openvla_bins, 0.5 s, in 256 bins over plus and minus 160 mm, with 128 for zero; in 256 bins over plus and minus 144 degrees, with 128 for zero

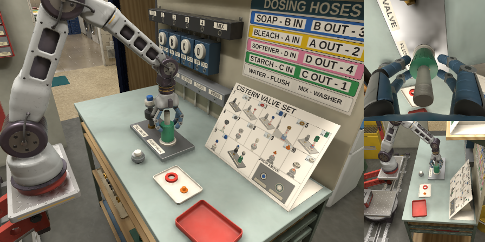R -60 18 1023, 0 87 49, 93 -18 32, 54, tips 18 -35 146, 18 35 147, -18 35 146, -18 -35 146. Camera 621, 0 -87 -49

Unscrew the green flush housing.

128 128 128 128 177 156 111 128 128 128 128 128 128 128 128 128 128 128 128
